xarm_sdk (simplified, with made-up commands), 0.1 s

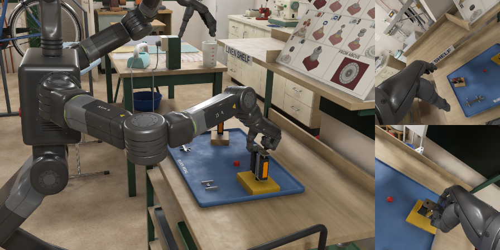R 596 -313 125, -1 17 -99, 100 4 0, 10, tips 18 29 107, 18 64 108, 6 45 64, -10 43 57, -22 41 52. L 498 47 425, 0 0 -100, -100 0 0, 96, tips 15 12 123, 21 -106 124, 4 -106 125, -13 -107 122, -28 -104 102. Base. Camera 82 -1329 638, 25 90 -36, 96 -27 1
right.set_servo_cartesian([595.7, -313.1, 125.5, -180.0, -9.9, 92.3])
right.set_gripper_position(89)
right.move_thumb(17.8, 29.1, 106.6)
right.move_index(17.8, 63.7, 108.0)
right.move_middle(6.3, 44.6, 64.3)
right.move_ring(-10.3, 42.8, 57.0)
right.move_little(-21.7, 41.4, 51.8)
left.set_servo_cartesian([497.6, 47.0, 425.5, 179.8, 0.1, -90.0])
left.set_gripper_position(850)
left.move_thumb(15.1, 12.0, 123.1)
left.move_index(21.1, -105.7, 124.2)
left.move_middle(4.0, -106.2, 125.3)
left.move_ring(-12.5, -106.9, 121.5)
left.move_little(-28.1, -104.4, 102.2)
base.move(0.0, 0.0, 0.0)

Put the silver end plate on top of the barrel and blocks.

right.set_servo_cartesian([595.8, -313.5, 119.0, -180.0, -9.9, 92.3])
right.set_gripper_position(0)
right.move_thumb(17.6, 31.4, 104.9)
right.move_index(18.0, 59.3, 106.2)
right.move_middle(6.3, 44.6, 64.2)
right.move_ring(-10.5, 43.0, 56.9)
right.move_little(-21.3, 41.4, 51.7)
left.set_servo_cartesian([497.7, 47.0, 425.3, 179.8, 0.1, -90.0])
